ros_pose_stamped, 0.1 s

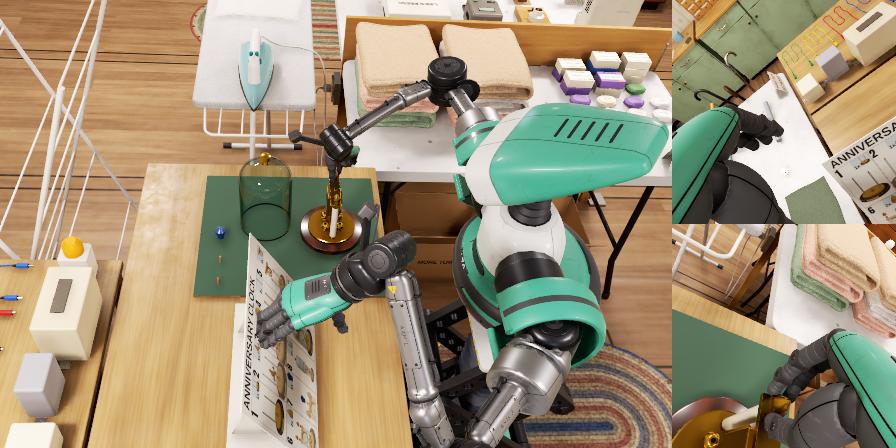R 341 -434 186, 0 0 -100, -26 -96 0, 14, tips 14 32 124, 24 60 126, 6 62 125, -10 41 57, -22 41 52. L 436 240 492, 0 0 -100, -100 0 0, 96, tips 15 12 123, 21 -106 124, 4 -106 125, -13 -107 122, -28 -104 102. Base. Camera 473 801 1336, -8 -67 -73, -100 4 7
right_pose: {position: {x: 0.3412, y: -0.4338, z: 0.1857}, orientation: {x: -0.991, y: 0.133, z: 0.000, w: 0.001}}
right_gripper: {position: 0.0145}
right_thumb: {thumb_x: 0.0142, thumb_y: 0.0315, thumb_z: 0.1242}
right_index: {index_x: 0.0237, index_y: 0.0600, index_z: 0.1258}
right_middle: {middle_x: 0.0060, middle_y: 0.0620, middle_z: 0.1250}
right_ring: {ring_x: -0.0098, ring_y: 0.0407, ring_z: 0.0574}
right_little: {little_x: -0.0219, little_y: 0.0408, little_z: 0.0518}
left_pose: {position: {x: 0.4362, y: 0.2397, z: 0.4918}, orientation: {x: -0.707, y: 0.707, z: -0.002, w: 0.000}}
left_gripper: {position: 0.0960}
left_thumb: {thumb_x: 0.0150, thumb_y: 0.0120, thumb_z: 0.1231}
left_index: {index_x: 0.0211, index_y: -0.1057, index_z: 0.1242}
left_middle: {middle_x: 0.0040, middle_y: -0.1062, middle_z: 0.1253}
left_ring: {ring_x: -0.0125, ring_y: -0.1069, ring_z: 0.1215}
left_little: {little_x: -0.0281, little_y: -0.1044, little_z: 0.1022}
base: {forward: 0.0000, left: 0.0000, turn_left: 0.000}

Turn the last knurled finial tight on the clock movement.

right_pose: {position: {x: 0.3414, y: -0.4336, z: 0.1858}, orientation: {x: -0.991, y: 0.133, z: 0.001, w: 0.002}}
right_gripper: {position: 0.0191}
right_thumb: {thumb_x: 0.0141, thumb_y: 0.0290, thumb_z: 0.1243}
right_index: {index_x: 0.0238, index_y: 0.0632, index_z: 0.1259}
right_middle: {middle_x: 0.0059, middle_y: 0.0651, middle_z: 0.1251}
right_ring: {ring_x: -0.0099, ring_y: 0.0408, ring_z: 0.0581}
right_little: {little_x: -0.0218, little_y: 0.0398, little_z: 0.0523}
left_pose: {position: {x: 0.4361, y: 0.2398, z: 0.4919}, orientation: {x: -0.707, y: 0.707, z: -0.002, w: 0.000}}
base: {forward: 0.0000, left: 0.0001, turn_left: 0.000}
